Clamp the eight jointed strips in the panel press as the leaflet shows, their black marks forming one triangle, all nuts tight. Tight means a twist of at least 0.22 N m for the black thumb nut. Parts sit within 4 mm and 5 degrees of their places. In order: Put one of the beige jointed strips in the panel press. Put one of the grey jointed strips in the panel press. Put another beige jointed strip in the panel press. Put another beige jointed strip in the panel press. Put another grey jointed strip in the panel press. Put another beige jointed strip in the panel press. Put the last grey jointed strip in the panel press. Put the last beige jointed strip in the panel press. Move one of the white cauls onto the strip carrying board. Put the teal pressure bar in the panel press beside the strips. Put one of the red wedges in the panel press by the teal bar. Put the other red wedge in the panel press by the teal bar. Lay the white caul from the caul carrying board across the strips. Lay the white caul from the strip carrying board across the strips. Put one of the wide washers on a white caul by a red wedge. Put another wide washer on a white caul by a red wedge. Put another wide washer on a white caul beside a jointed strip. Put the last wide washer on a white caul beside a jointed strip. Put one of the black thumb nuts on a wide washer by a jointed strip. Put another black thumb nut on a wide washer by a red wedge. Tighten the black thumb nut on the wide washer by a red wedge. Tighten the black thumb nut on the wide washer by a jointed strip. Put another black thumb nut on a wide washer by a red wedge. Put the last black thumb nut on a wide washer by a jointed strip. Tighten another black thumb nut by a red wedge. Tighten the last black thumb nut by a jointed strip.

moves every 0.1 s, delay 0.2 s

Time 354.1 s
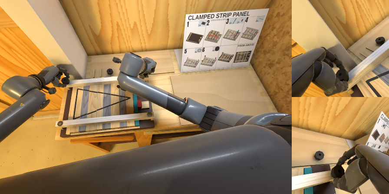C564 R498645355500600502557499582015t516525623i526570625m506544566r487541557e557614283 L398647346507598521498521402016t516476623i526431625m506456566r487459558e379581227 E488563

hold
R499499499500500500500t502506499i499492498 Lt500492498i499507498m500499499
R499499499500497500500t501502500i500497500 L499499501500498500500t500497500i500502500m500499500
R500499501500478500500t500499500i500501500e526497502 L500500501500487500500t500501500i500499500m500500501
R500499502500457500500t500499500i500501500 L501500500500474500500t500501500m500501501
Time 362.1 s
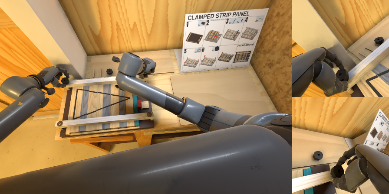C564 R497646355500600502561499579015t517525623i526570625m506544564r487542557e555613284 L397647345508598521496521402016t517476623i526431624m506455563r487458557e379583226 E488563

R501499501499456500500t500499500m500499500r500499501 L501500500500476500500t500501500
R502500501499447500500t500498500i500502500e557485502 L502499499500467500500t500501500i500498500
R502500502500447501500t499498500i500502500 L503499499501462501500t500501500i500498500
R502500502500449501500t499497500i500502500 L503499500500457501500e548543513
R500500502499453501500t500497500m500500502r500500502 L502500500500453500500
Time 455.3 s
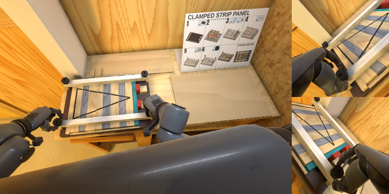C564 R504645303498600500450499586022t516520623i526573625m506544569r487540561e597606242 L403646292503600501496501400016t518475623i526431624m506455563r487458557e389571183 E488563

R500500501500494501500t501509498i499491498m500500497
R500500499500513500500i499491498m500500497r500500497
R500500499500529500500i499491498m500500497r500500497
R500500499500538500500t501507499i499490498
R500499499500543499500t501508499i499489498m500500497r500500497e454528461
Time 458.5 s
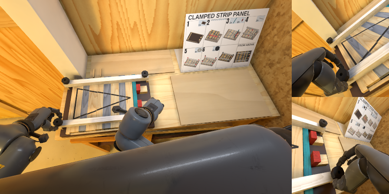C564 R504645303500600502552498585019t516523623i526570625m506545563r486543556e561617226 L403647292502600501517501401018t515476624i526429625m506455563r486457557e399582180 E488563

R500500502499452501500 L502500501499453501500
R499500502499454501500m500499505r500498504 L502500500499451500500t501502500m500501503r500501502
R499500502500457501500t501503500i500498500m500499512r500497511e549473536 L502500500499451500500t502496500i500502500m500501512r500503510e542538540
R500500502500461501500t501505500i500495500m500499511 L502500501499452500500t501494500i499508500
R501500502499466501500t501505500 L503500501499455500500i499509500e527524547
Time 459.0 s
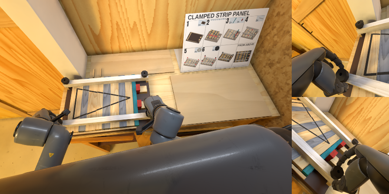C564 R504645303499600500466499594023t516520623i526573625m506545564r486543557e592609238 L404646291501600501584500446021t515479624i526426625m506455564r486457557e425607187 E488563

R501500501499479501500t500504500i500500501 L503500501499471500500t500499500i500501500e508512531
R500500500500492501500t501500500i500498500 L501500500499488500500t502487497i499514496m500500499r500500499
R500500498500498500500t501514497i499484496m500500498r500500498 L500500498499497500500t504473490i498528489m500500497r500500497e495501504
R500500498t503526492i498473490m500500497r500500497 Lt504471489i498529488
Rt502519495i498480493 Li498530488m500500497r500500497
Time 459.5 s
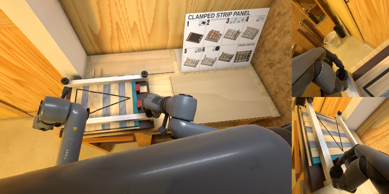C564 R504645303498600499426499567017t517524624i526571626m506544575r487540567e606598252 L404646291500600501600500505016t516475624i526428625m506456575r487460567e436617204 E488563

Rt503520494i498479492m500500497r500500497 Lt504468487i497532486m500500497r500500497
Rt504524493i498476491m500500497r500500497 Lt506465485i497536484m500500497
Rt504528490i498472488m500500497r500500497 Lm500500497r500500497
Rt505531488i498469486m500500497r500500497 Lm500500497r500500497
Rt505534486i497466484m500500497r500500497 Lt507466485i497535484m500500497
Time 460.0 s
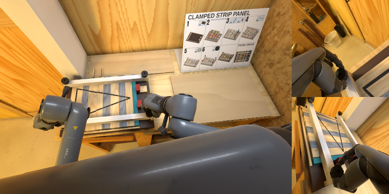C564 R504645303498600499425499566014t516526623i525568625m506544571r487540563e606598253 L405646292500600501600500506012t515472623i526430625m506456570r487460562e435617205 E488563

R501499499t506536485i497464483m500500497 Lt507467486i497534485m500500497r500499498
Rt507535485m500500497r500501498
Rt508533486i497466484m500500497r500501498 Lt506468486i497533485m500499498r500499499
Rt508531487i497468485m500501498
Rt508529489i498469487m500501498r500501499 Lt506469487i497533486m500499498r500499499
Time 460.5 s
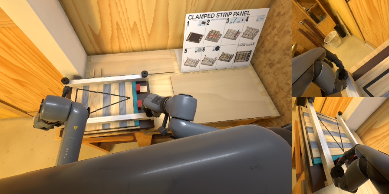C564 R504645303498600499425499566013t514527623i525568625m506544566r487540559e606598253 L405646292500600501600500506012t515472623i526430625m506456565r487459558e435617205 E488563

Rt508528490i498470488
R502499499500506500500t508527490i498471488r500501499 L500499497500506500500
R502499499500517500500r500501499 L499499497500517500500
R501499498501525500500t507526491i498472489 L499499497500525500500
R501499498501528499500 L499499497501528500500
R500499498500528499500t507527491i498471488 L499499498501528500500e475480471
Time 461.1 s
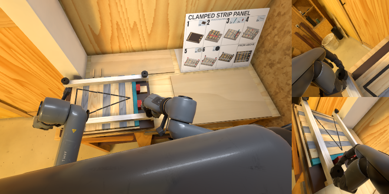C564 R504645303497600499433499574014t515527623i525568625m506545563r486542556e604600248 L405646291500600500600500495013t515472623i526431624m506455563r487458557e433616201 E488563

R500499499500527500500 L498499498500528501500
R500499499501527500500e470515480 L498499499500528501500
R500498498501528499500 L498500499501528500500t506468487i497532486r500499499
R500499498500528499500 L498499499501528500500
R500499499500528500500 L498499500501528500500
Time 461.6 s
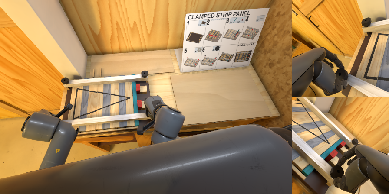C564 R504645303497600500474499596014t515526623i525568625m506545563r486543556e588610234 L404646291500600501587500451013t516472623i526431624m506455563r487458557e420606188 E488563

R500498499501523500500 L498500501501524500500
R500498499501516499500e481505496 L499499500501517500500
R500499500500511500500 L499499501501512500500t503466486i497533485
R501498500500510500500t511527491i498472489 L500500501501510500500
R501498499500510500500 L500499501501510500500
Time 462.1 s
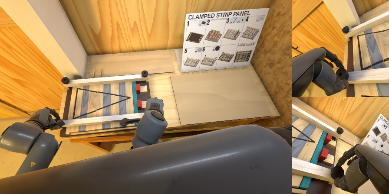C564 R504645303499600502523498597013t512527623i525568625m506545563r486543556e572615228 L404646292502600501554500416014t519473623i526431624m506455563r486457556e410594181 E488563

R500499499500509500500t513526491i498473489 L499499501500510500500t502465485
R500499499500509500500 L499499501501511500500e485484499
R501500500500498500500 L501500500500498500500
hold
hold
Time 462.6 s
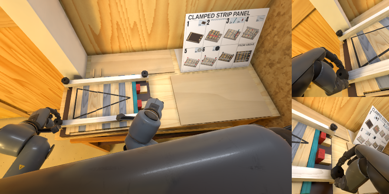C564 R504645302499600502539499592014t513527623i525568625m506545563r486543556e566616226 L403646292502600501539500408014t519473623i526431624m506455563r486457556e403588179 E488563

hold
hold
R500500500500505500500 L499500501501507500500
R499500500500509500500 L499500500501512500500
R499500500500507500500 L499500500500509500500t502466486
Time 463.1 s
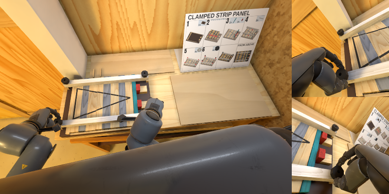C564 R504645303499600502534499594014t514526623i525568625m506545563r486543556e568616227 L404647292502600501544500410014t517473623i526431624m506455563r486457556e405590180 E488563

R500499500t512527490 L500500501500504500500
R500499500500502500500
L500500500
hold
Rt514527490
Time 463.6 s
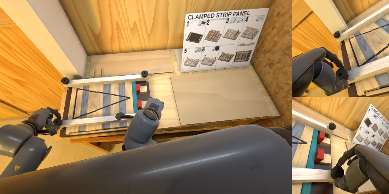C564 R504645303499600502541499591014t513527623i525568625m506545563r486543556e564616226 L403647292502600501535500406014t518473623i526431624m506455563r486457556e402586180 E488563

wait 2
Rt514528490i498472488
R499499501
hold
L500500501
hold
Rt508515496i498485495 Lt500482495i499518495
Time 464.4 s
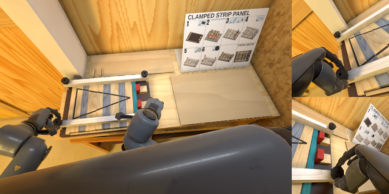C564 R504645303499600502541499591014t513526623i525568625m506545563r486543556e564616226 L403647292502600501535500406014t518473623i526431624m506455563r486457556e402586180 E488563

Rt500499500i500499500 Lt501500500i500500501
Ri500501500 Lt500501500i500499500
Rt501499500i500502500 Lt500501500i500499500
R500500500t501499500i500502500 L499500500500501500500t499501499i500498499
Rt501498500i500502500 Lt499501500i500498500
Rt503494500i501505500m500499504r500499504 L500500500t499507500i500495500m500501504r500502504
Rt504493500i500504500m500498507r500499505 Li500496500m500502507r500503506
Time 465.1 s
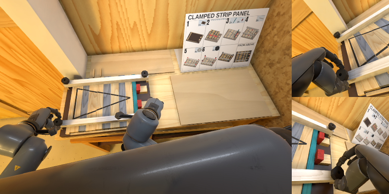C564 R504645303499600502542499591018t512523623i526570625m506545563r486543556e564616226 L403646292502600501534500406018t518476623i526428625m506455563r486457556e402586180 E488563

Rt503496501i500502500m500498508r500500506 Lt500504500i500499500m500501508r500502507
Rt502500501m500500506r500499506 Lt500501500i500502500m500500507r500501506
R500492500m500501505r500499505 L500492500i500502500m500500505r500500505
R501478500 L500479500m500500503
R501476500r500499502e499503511 L500477499
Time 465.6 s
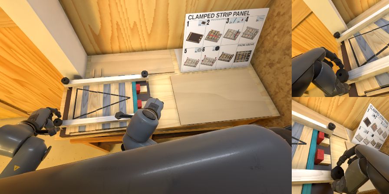C564 R504645303499600502542499591025t516517623i526574625m506543570r487542562e564616226 L403646292502600501533500406025t517482623i526425625m506457570r487460562e402586180 E488563

R500487500m500500501e510505523 L500488499
Re516505530
Re517503531
R507496504t500498500i500502500e521500531 L494495500t500502500i500498500
R522485509e524496522 L477485498
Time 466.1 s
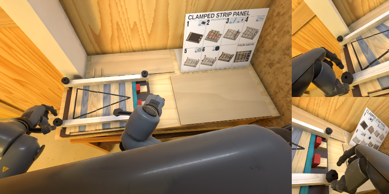C564 R504637303499600502542499591024t517518624i526574625m506544574r487540566e567618235 L403639292502600501533500406024t517482623i526426625m506456574r487460566e400583179 E488563

R533477513e524494509 L466477496
R533478512e521493502 L466478496
R526484509 L473484497
R514492505 L486492498
R504498502 L496498500
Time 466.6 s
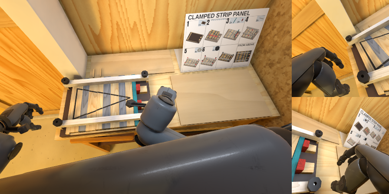C564 R514630307499600502542499591027t517517624i526576625m506544575r487540567e579616243 L393632290502600501533500406027t517483623i526424625m506456574r487460566e396575177 E488563

hold
hold
hold
hold
R500501500 L501500499
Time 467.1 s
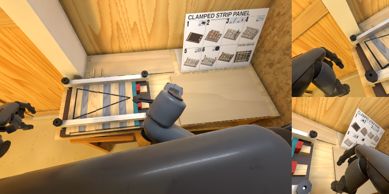C564 R519627309499600502542499591027t517517624i526576625m506544575r487540567e581615243 L388629290502600501533500406027t517484623i526424625m506456574r487460566e395573177 E488563

R500501500 L501500498
hold
hold
hold
hold
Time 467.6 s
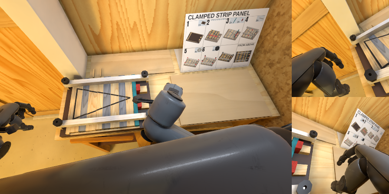C564 R519628309499600502542499591027t517517624i526576625m506544575r487540567e581615243 L388629290502600501533500406027t517484623i526424625m506456574r487460566e396573176 E488563

hold
hold
hold
hold
hold
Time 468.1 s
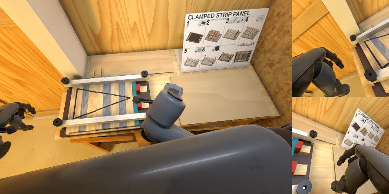C564 R519628309499600502542499591027t517517624i526576625m506544575r487540567e581615243 L388629290502600501534500406027t517484623i526424625m506456574r487460566e396573176 E488563

hold
hold
hold
hold
hold
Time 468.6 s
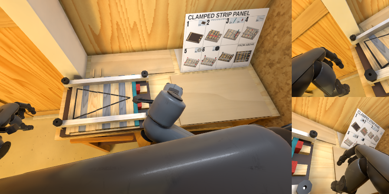C564 R519628309499600502542499591027t517517624i526576625m506544575r487540567e581615243 L388629290502600501534500406027t517484623i526424625m506456574r487460566e396573176 E488563

done
